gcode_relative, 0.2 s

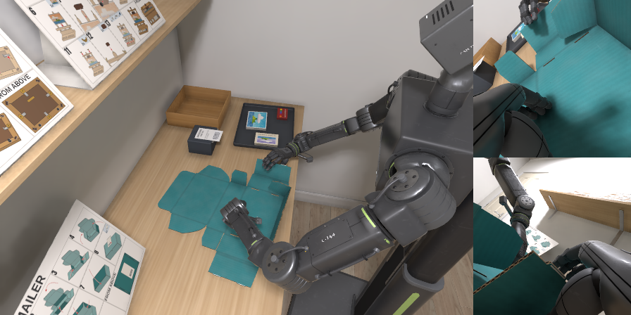R 446 -199 848, 37 67 -64, 31 56 76, 74, tips 13 -4 105, 18 82 105, 3 83 105, -11 83 102, -23 80 90. L 485 51 813, 1 -2 -100, -27 96 -2, 81, tips 14 7 103, 18 -89 104, 3 -90 105, -11 -90 102, -24 -88 86. Base. Camera 252 688 1763, 27 -68 -69, -93 -38 1

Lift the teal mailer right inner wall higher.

T1 G91 G1 X0.0 Y0.0 Z0.0 A0.0 B0.0 C0.0 S74.3
T2 G91 G1 X0.0 Y0.0 Z0.0 A0.0 B0.0 C0.0 S80.5
T2 M100 (thumb) -1.2 -1.0 -0.1
T2 M100 (middle) 1.0 -0.3 -0.5
